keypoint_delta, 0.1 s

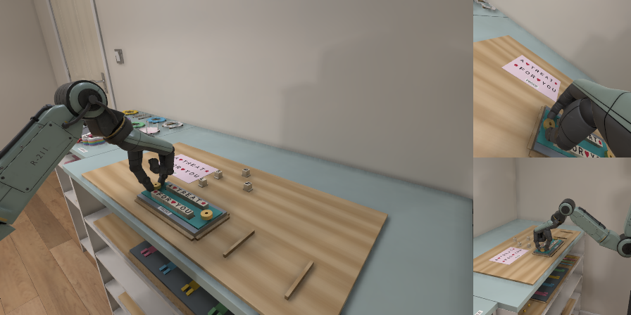R -215 313 569, 0 100 1, 73 -1 68, 6, tips 13 37 147, 22 72 150, 8 53 79, -13 49 71. Base. Camera 1220, 0 40 92, 100 1 0

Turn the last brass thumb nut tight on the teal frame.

R501501499502500505498500491t512536484i506464482m500501497r500501497 B500500500
